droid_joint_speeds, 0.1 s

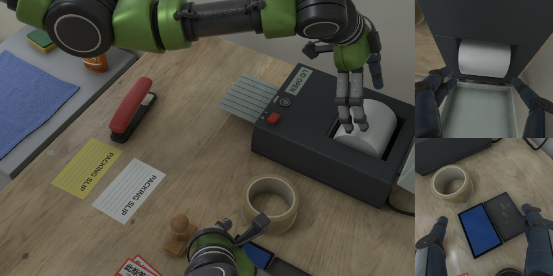R joints 18 10 108 59 -111 61, 580 -232 66, 56 26 -79, 40 -92 -2, 126, tips 0 -75 146, 12 74 147, -12 74 147. L joints -20 57 46 -28 -66 -102, 839 -32 142, 30 -32 -90, 70 71 -2, 102, tips 0 59 145, 12 -63 146, -12 -56 147. Torso joints 616. Camera 432 -534 748, 15 62 -77, 97 -24 0

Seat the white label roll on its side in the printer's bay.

[0.00, 0.00, -0.01, 0.00, 0.00, 0.00, 0.00, 0.000, 0.000, 0.000, 0.000, 0.000, 0.000, 0.000, 0.000, 0.000, 0.10, -0.40, 1.05, 0.15, -0.42, -0.29, 0.01, 0.000, 0.011, 0.000, 0.000, 0.000, 0.000, 0.000, -0.013, 0.000, 0.000]
